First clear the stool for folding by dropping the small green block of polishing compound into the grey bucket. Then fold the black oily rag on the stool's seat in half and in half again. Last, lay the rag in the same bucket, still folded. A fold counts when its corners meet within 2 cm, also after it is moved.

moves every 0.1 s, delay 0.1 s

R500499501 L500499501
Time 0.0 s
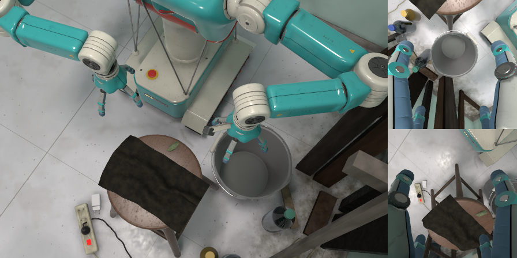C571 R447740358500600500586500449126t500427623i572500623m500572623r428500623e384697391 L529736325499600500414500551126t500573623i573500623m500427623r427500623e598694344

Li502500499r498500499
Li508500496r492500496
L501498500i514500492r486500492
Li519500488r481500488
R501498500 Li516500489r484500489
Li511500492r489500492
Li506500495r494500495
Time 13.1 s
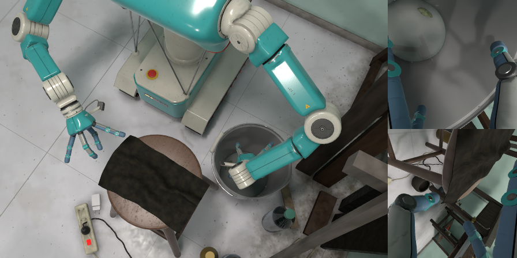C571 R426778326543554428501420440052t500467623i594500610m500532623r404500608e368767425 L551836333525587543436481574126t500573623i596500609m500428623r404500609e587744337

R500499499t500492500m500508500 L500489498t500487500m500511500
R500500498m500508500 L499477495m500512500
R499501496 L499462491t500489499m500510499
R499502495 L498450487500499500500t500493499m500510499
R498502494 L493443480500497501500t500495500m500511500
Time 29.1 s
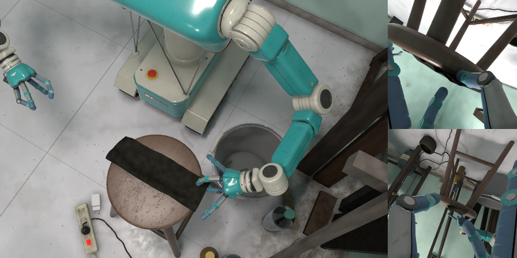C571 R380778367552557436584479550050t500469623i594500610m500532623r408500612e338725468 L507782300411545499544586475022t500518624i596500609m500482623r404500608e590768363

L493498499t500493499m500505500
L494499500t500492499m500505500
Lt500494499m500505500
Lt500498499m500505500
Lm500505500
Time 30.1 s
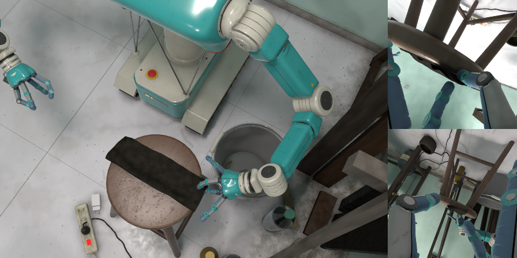C571 R380778367552557436584479550050t500469623i594500610m500532623r408500612e338725468 L505780299413549497548584474012t500521626i596500609m500496625r404500608e590766361

L478469511492501490500t500489496m500506497r501500501
L479472512493501490500t500484494i498500501m500511492r503500502
L486482508495500492500t500489495i497500503m500510493r504500503e503481483
L493489505497500495500i495500504m500512493r504500504
L497494503t500491495i495500504m500514492r503500503
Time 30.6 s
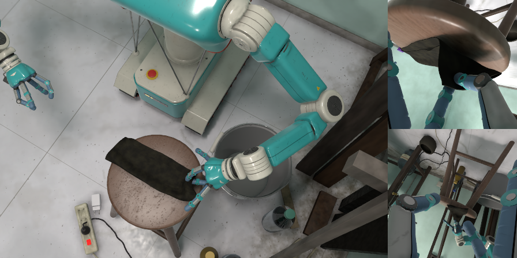C571 R380778367552557436584479550050t500469623i594500610m500532623r408500612e338725468 L497769304422562492560572465000t500512623i594500611m500499625r407500611e593756352

Lt500490495i495500504m500515491r505500504
Lt500489494i495500504m500516490r505500504
Lt500488494i494500504m500517489r505500504
Lt500487493m500519487r506500504
Lm500520486r504500503
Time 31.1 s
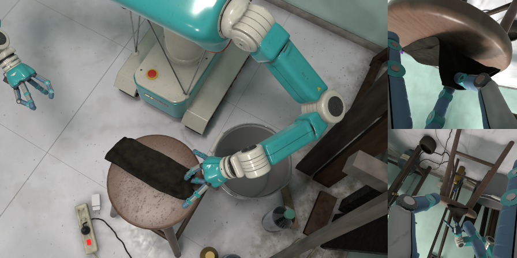C571 R380778367552557436584479550050t500469623i594500610m500532623r408500612e338725468 L496769304422562492560572465000t500512623i585500617m500499625r413500616e592756352

L497496502498500498500t500486492i496500503m500521486
L491491506495500493500i495500503r503500501
L482485512493500488500r501500500
L475483517490501483500i499500500
L471484520488501480500i499500500r504500502
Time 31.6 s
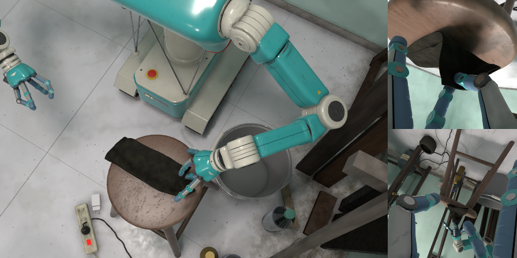C571 R380778367552557436584479550050t500469623i594500610m500532623r408500612e338725468 L489765308433573486571557458000t500513623i580500620m500499624r417500618e589748342

L470487520487500479500i498500501r506500503e454486454
L468491520487500479500i497500502e438496455
L467494521486500479500i497500502r505500502e425497458
L466497522486500478500i498500501
L465501523485500477500i500500499e410490474
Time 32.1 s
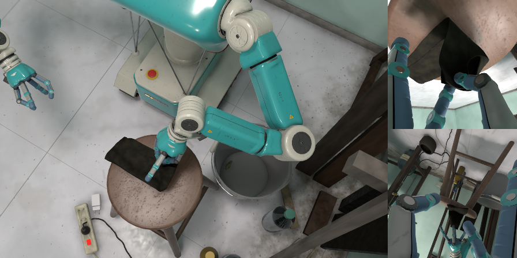C571 R380778367552557436584479550050t500469623i594500610m500532623r408500612e338725468 L473762319466588466585514450000t500513623i577500622m500500624r424500621e555743319

L464506524485501476500i501500499e410477482
L465511523486501476500i499500500e415462489
L467515522486500477500i498500501e419453498
L469518520486500478500e420455510
L470521519486500479500e423466522
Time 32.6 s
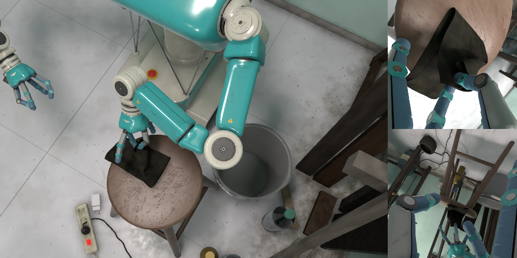C571 R380778367552557436584479550050t500469623i594500610m500532623r408500612e338725468 L455769330504582443581464453000t500513623i576500622m500500624r424500621e509724315

L472523518488500480500e431480531
L474523517489501482500e441491536
L480519514491501486500e455497533
L486514510494500490500e469498526
L493506505497500495500e484497515
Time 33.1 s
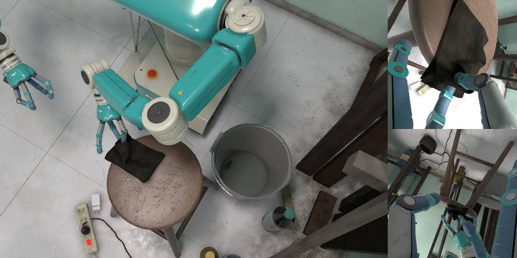C571 R380778367552557436584479550050t500469623i594500610m500532623r408500612e338725468 L443780337526566430565434462000t500513623i575500622m500500624r424500621e480719331

L498501502
hold
hold
hold
hold
L502496499
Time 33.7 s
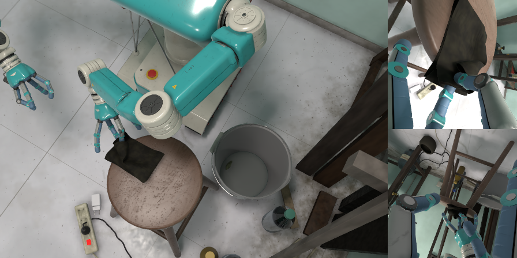C571 R380778367552557436584479550050t500469623i594500610m500532623r408500612e338725468 L442781337527565429564433463000t500513623i575500622m500500624r424500621e479718333

L504494498t500489494i505500498m500514490r496500498e502490497
L503494499t500495497i512500494m500499496r489500494e499488500
L500497501t500501499i516500490m500488498r485500491e496491503
Lt500502500i513500491m500487499r487500492
Lt500504501m500487499r491500494
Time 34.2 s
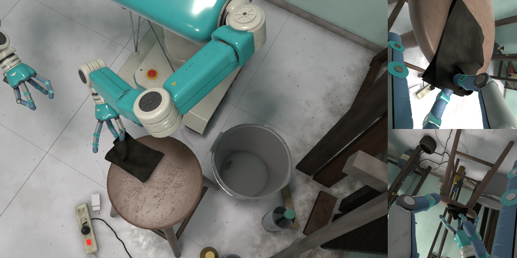C571 R380778367552557436584479550050t500469623i594500610m500532623r408500612e338725468 L443780337527565429564433463007t500513622i589500615m500492622r412500614e478714333

L500498500t500502501i506500495m500493501r494500495
Li505500496r495500496
Lm500500501r496500497
Lt500496499i505500496m500504499r498500499
Lt500493497i501500499m500509496r504500503
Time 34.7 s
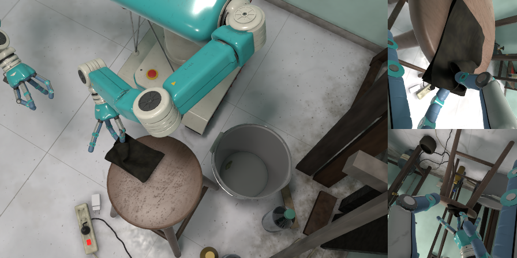C571 R380778367552557436584479550050t500469623i594500610m500532623r408500612e338725468 L443779337527565429564433463015t500514623i594500611m500486623r404500608e478714333

Li499500501r505500504
Lt500507501i499500500m500494500r503500502
Lt500526503i503500498m500474503r498500498
Lt500533502m500465503r496500496
Lt500526500m500471501r496500497
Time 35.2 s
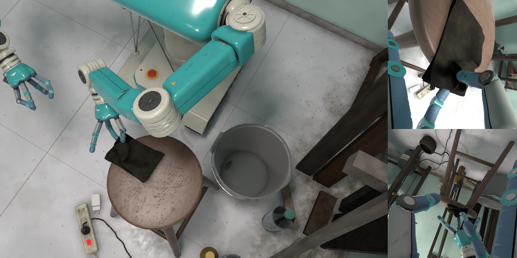C571 R380778367552557436584479550050t500469623i594500610m500532623r408500612e338725468 L443779337527565429564433463044t500530624i593500612m500473623r406500610e478714333

Lt500514499m500483500
Li503500497
Li503500497
L501498501
L503499503i502500498e499497501
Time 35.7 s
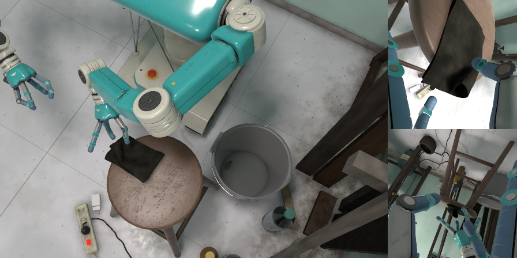C571 R380778367552557436584479550050t500469623i594500610m500532623r408500612e338725468 L443779337527565429564433463074t500544623i594500611m500456623r404500608e478714333

L505500505e498494502
L506500506e497494503
L506500506e498495502
Li502500498
hold
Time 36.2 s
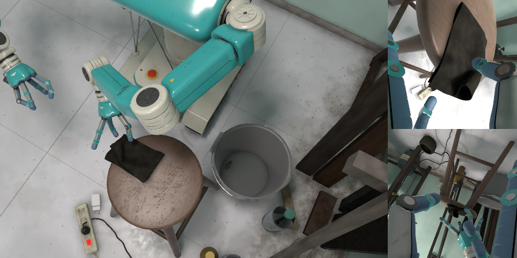C571 R380778367552557436584479550050t500469623i594500610m500532623r408500612e338725468 L445780340527565429564433463074t500544623i593500611m500456623r404500609e477711334

L501498500
Li502500498
L501501500501499500500
L500508497503498500500i502500498e499498501
L498513494504497500500i505500496e497495503
L493511493504497501500e495494505
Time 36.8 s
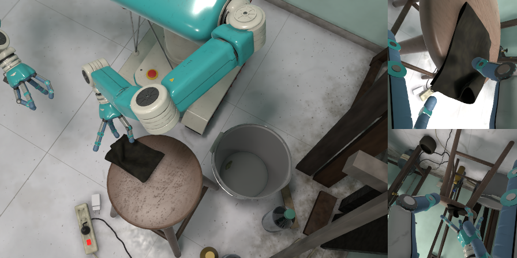C571 R380778367552557436584479550050t500469623i594500610m500532623r408500612e338725468 L445783338529568432565434462074t500544623i592500613m500456623r404500609e477710334

L490507494504498501500e496494505
L488501494504498501500e497497504
L487497494505497501500
L487496495505497501500
L487494495505497501500
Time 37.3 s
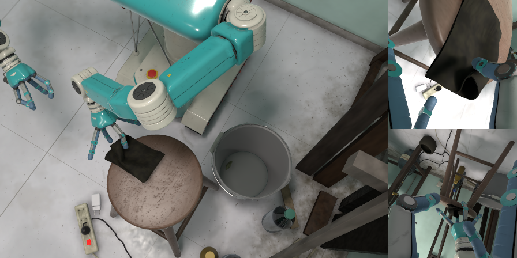C571 R380778367552557436584479550050t500469623i594500610m500532623r408500612e338725468 L439785335531574440568439460074t500544623i596500609m500456623r404500609e476709336

L487493494504497500500
L487494493504497500500
L486496494504498501500
L487498494505498501500
L487500494505498501500
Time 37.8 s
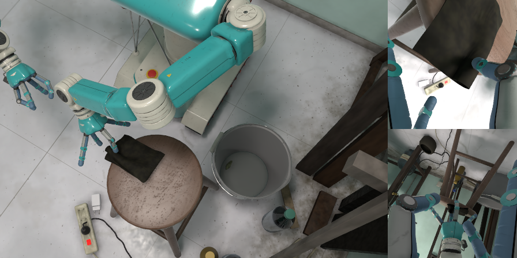C571 R380778367552557436584479550050t500469623i594500610m500532623r408500612e338725468 L431783332533579448571443458074t500544623i596500609m500456623r404500609e475710336

L487502493505497501500
L488502493504498501500
L491501494503499501500
L495499497
hold
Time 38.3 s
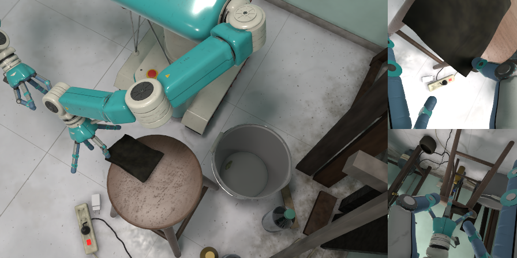C571 R380778367552557436584479550050t500469623i594500610m500532623r408500612e338725468 L426785328534583455573447457074t500544623i596500609m500456623r404500609e473713338

hold
L504491504499500500500t500502500m500498500
L509486508498501500500t500510500m500490500
L518490514494503499500t500515500m500484500e504486495
L527498518490505498500
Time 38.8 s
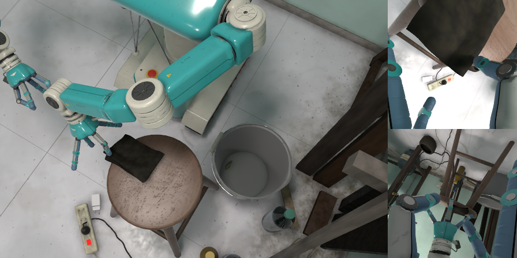C571 R380778367552557436584479550050t500469623i594500610m500532623r408500612e338725468 L430781332533580450572445457090t500552623i596500609m500449624r404500609e475709337

L532502520489506497500
L532503520489506497500
L529504517490506498500e496497505
L526505515491505498500e496501505
L522505512493503498500e497506503
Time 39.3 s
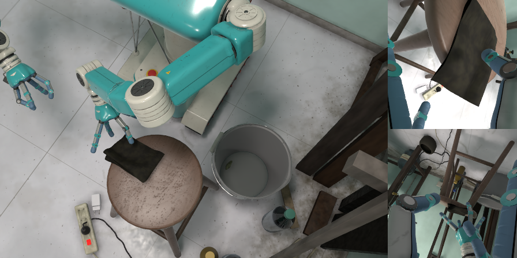C571 R380778367552557436584479550050t500469623i594500610m500532623r408500612e338725468 L445783341530567432564434462105t500559623i596500609m500441623r404500609e474707337

L518506509495502498500e500512499
L510502505e501509498
hold
L500498500500500500500
hold
L500499499t500494500m500504500
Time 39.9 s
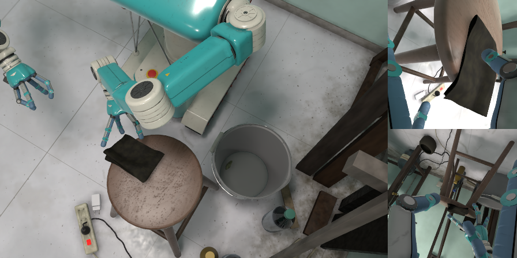C571 R380778367552557436584479550050t500469623i594500610m500532623r408500612e338725468 L450785343529564429562431464105t500559623i596500609m500441623r404500609e474710337

L501501493t500493500e500495500
L503503487m500504500e501489500
L504502482500501500500t500498500m500505500e504491496
L505501481e507495493
L505502485m500505500e507499492
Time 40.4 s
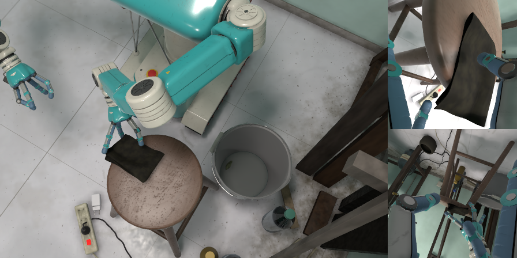C571 R380778367552557436584479550050t500469623i594500610m500532623r408500612e338725468 L452787336529564429562431463093t500553623i596500609m500446623r404500609e476707335

L503500491t500498500m500505500
L500498497m500505500
L498494500t500497500m500505500
L498494502t500497500m500505500
L498496502t500497500m500505500
